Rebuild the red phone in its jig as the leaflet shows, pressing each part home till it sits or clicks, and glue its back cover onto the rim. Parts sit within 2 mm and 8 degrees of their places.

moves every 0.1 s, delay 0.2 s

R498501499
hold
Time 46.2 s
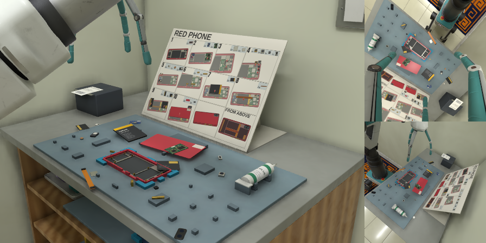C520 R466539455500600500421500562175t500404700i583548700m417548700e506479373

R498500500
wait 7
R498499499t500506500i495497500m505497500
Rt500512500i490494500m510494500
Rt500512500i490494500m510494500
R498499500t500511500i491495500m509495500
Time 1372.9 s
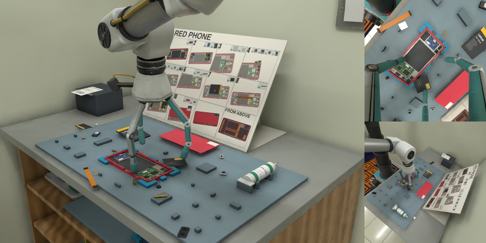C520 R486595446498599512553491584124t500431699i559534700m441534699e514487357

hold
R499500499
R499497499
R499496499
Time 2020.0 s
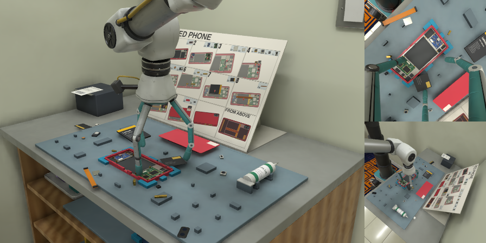C520 R487596446496599510546493588124t500431699i559534700m440534700e515485358

Rm499500500
Rt500499500
hold
R499505500500500501500
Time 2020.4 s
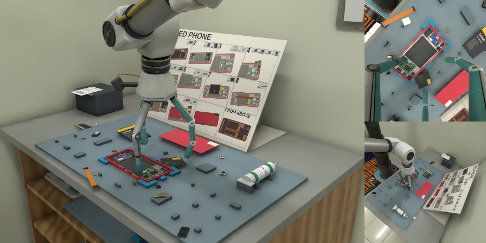C520 R488594445498599512550491586123t500432700i559534700m441534699e515484356

R499509500
R499509500
hold
hold
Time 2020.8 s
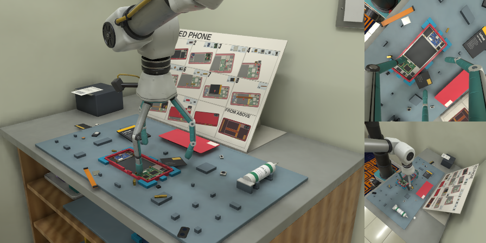C520 R488595445497599512551491586124t500432700i559534700m441534699e515485356

hold
R497504500500497499500
R496505501500495499500
R496505501501495499500t500501500
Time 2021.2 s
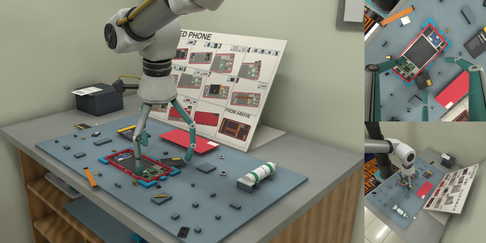C520 R488595446497599511550492586124t500431700i559534700m441534699e515485357

hold
R498504499
hold
hold
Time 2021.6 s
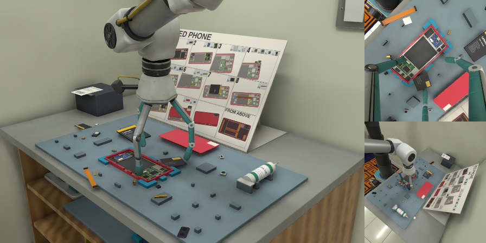C520 R487596446496599510546493588124t500431699i559534700m441534699e515485358

hold
hold
hold
Rt500501501
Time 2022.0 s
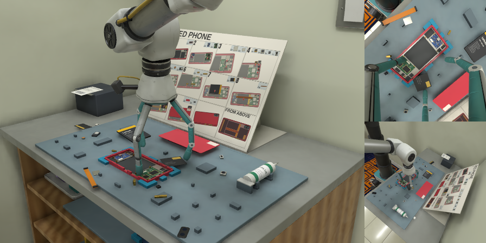C520 R487596446496599510546493588124t500431699i559534700m441534699e515485358

hold
hold
hold
hold
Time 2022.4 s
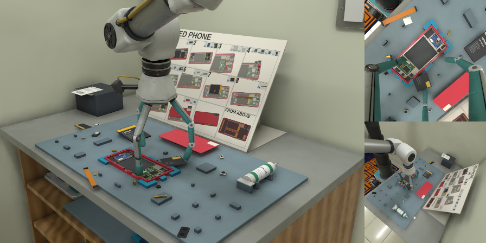C520 R487596446496599510546493588124t500431699i559534700m441534699e515485358

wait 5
Rt500502501
hold
hold
R499504499
R500499498502503499500e501497498
R501494497502505498500t500501500
R501493498502505498500
hold
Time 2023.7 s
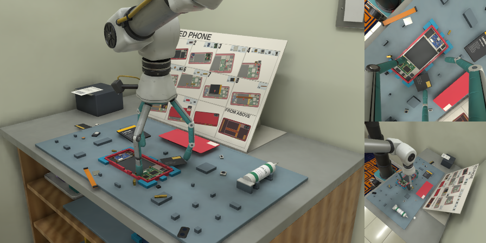C520 R488595446496599510547493588123t500433700i559534700m441534699e515485358

Rt500499500
R498500500
R498505500500501500500
R498509499500500501500
